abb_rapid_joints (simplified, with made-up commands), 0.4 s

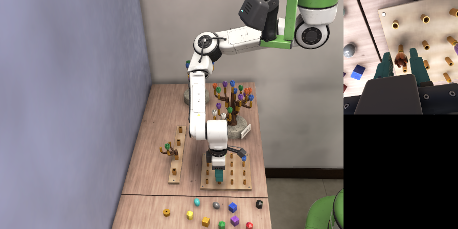R joints -7 82 -125 95 -103 56 -89, 576 320 63, -1 0 -100, 29 -96 0, 32. Torso joints 532. Base. Camera 246 1300 1149, 37 -71 -60, -92 -39 -10
MoveAbsJ [-7.0,81.8,-125.4,94.7,-102.8,55.9,-88.6], v10, fine, tool0;
g_MoveTo 32.0;
Set_torso [531.9];
Set_base [0.0,0.0,0.0];

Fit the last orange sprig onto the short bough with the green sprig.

MoveAbsJ [-6.9,81.8,-125.3,94.7,-102.7,55.9,-88.7], v10, fine, tool0;
g_MoveTo 0.0;
Set_base [0.1,-0.1,0.0];
